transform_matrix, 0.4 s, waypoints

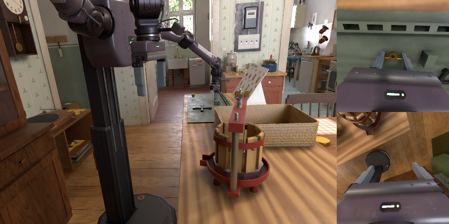R 392 -348 337, 0 0 -100, 0 -100 0, 110. L 359 687 25, 0 0 -100, 26 -97 0, 47. Base. Camera 669 -851 447, -40 86 -31, 91 40 -6
right matrix: 1.000 0.000 -0.002 0.392 0.000 -1.000 -0.003 -0.348 -0.002 0.003 -1.000 0.337; gripper: 0.110
left matrix: 0.966 0.259 -0.002 0.359 0.259 -0.966 0.000 0.687 -0.002 0.000 -1.000 0.025; gripper: 0.047
base: 0.000 0.000 0.000

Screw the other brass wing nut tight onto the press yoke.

right matrix: 1.000 0.000 -0.002 0.392 0.000 -1.000 -0.001 -0.349 -0.002 0.001 -1.000 0.337
left matrix: 0.966 0.260 -0.005 0.379 0.260 -0.966 -0.002 0.665 -0.005 0.001 -1.000 0.070; gripper: 0.037
